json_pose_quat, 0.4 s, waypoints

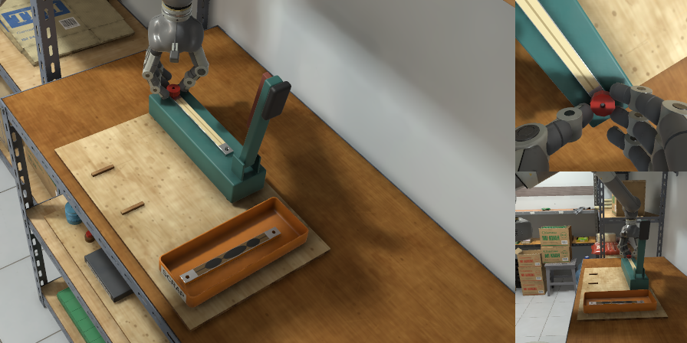R 688 -136 104, 0 0 -100, -38 93 0, 19, tips 0 -22 176, 30 19 178, 0 21 178, -30 19 178. Base. Camera -392 -663 1086, 67 19 -72, 38 -92 11
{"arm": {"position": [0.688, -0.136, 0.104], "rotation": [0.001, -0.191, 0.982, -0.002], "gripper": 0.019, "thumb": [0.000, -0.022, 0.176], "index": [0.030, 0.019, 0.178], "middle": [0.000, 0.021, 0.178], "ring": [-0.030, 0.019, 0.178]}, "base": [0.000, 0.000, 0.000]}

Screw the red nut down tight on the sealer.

{"arm": {"position": [0.687, -0.145, 0.103], "rotation": [0.000, 0.174, 0.985, -0.002], "gripper": 0.001, "thumb": [0.000, -0.006, 0.169], "index": [0.030, 0.011, 0.174], "middle": [0.000, 0.011, 0.174], "ring": [-0.030, 0.013, 0.175]}}
